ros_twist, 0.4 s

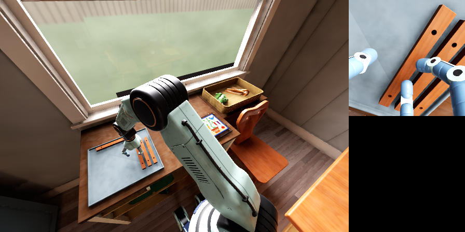R 458 213 48, 0 0 -100, -1 -100 0, 49, tips 0 -52 147, 20 11 146, -20 11 147. Base. Camera 45 172 717, 61 -33 -72, -48 -88 0

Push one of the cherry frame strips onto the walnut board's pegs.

twist: {linear: {x: 0.000, y: 0.000, z: 0.000}, angular: {x: 0.00, y: 0.00, z: 0.00}}
gripper: {position: 0.054}
thumb: {thumb_x: 0.000, thumb_y: 0.051, thumb_z: 0.005}
index: {index_x: 0.031, index_y: 0.017, index_z: 0.000}
middle: {middle_x: -0.031, middle_y: 0.020, middle_z: 0.000}
cmd_vel: {linear: {x: 0.000, y: 0.000}, angular: {z: 0.000}}
